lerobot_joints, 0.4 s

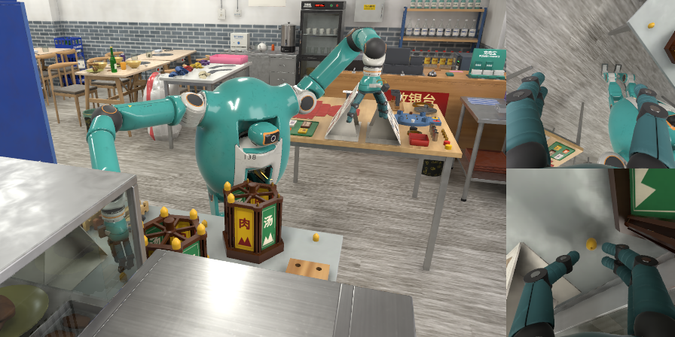R joints 69 90 -80 76 104 -68 -17, 437 -567 63, 0 0 -100, 96 28 0, 32, tips 0 -25 146, 12 24 147, -12 24 147. L joints 6 136 21 109 -43 86 -60, 340 328 370, 0 0 -100, 0 -100 0, 126, tips 0 75 145, 12 -74 147, -12 -74 147. Torso joints 473. Base. Camera 1453 -594 756, -85 36 -39, 39 92 0
{"right_j1.pos": 69.0, "right_j2.pos": 89.7, "right_j3.pos": -80.1, "right_j4.pos": 76.0, "right_j5.pos": 104.0, "right_j6.pos": -67.6, "right_j7.pos": -16.7, "right_grip.pos": 26, "right_thumb_x.pos": 0.0, "right_thumb_y.pos": -25.2, "right_thumb_z.pos": 145.7, "right_index_x.pos": 11.5, "right_index_y.pos": 24.3, "right_index_z.pos": 146.9, "right_middle_x.pos": -11.5, "right_middle_y.pos": 24.0, "right_middle_z.pos": 146.6, "left_j1.pos": 6.1, "left_j2.pos": 136.2, "left_j3.pos": 20.9, "left_j4.pos": 108.8, "left_j5.pos": -42.9, "left_j6.pos": 85.9, "left_j7.pos": -60.3, "left_grip.pos": 100, "left_thumb_x.pos": 0.0, "left_thumb_y.pos": 75.1, "left_thumb_z.pos": 145.4, "left_index_x.pos": 11.5, "left_index_y.pos": -74.1, "left_index_z.pos": 146.5, "left_middle_x.pos": -11.5, "left_middle_y.pos": -74.1, "left_middle_z.pos": 146.5, "t1.pos": 473.0, "forward.pos": 0.0, "left.pos": 0.0, "turn_left.pos": 0.0}

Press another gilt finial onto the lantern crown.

{"right_j1.pos": 67.9, "right_j2.pos": 88.8, "right_j3.pos": -80.2, "right_j4.pos": 75.2, "right_j5.pos": 103.8, "right_j6.pos": -66.5, "right_j7.pos": -16.8, "right_grip.pos": 25, "right_thumb_x.pos": 0.0, "right_thumb_y.pos": -25.1, "right_thumb_z.pos": 145.8, "right_index_x.pos": 11.5, "right_index_y.pos": 24.3, "right_index_z.pos": 147.0, "right_middle_x.pos": -11.5, "right_middle_y.pos": 24.7, "right_middle_z.pos": 146.5, "left_j1.pos": 6.0, "left_j2.pos": 136.2, "left_j3.pos": 20.9, "left_j4.pos": 108.8, "left_j5.pos": -42.9, "left_j6.pos": 85.9, "left_j7.pos": -60.3, "left_grip.pos": 100, "left_thumb_x.pos": 0.0, "left_thumb_y.pos": 75.1, "left_thumb_z.pos": 145.4, "left_index_x.pos": 11.5, "left_index_y.pos": -74.1, "left_index_z.pos": 146.5, "left_middle_x.pos": -11.5, "left_middle_y.pos": -74.1, "left_middle_z.pos": 146.5, "t1.pos": 473.0, "forward.pos": 0.1, "left.pos": -0.1, "turn_left.pos": 0.0}
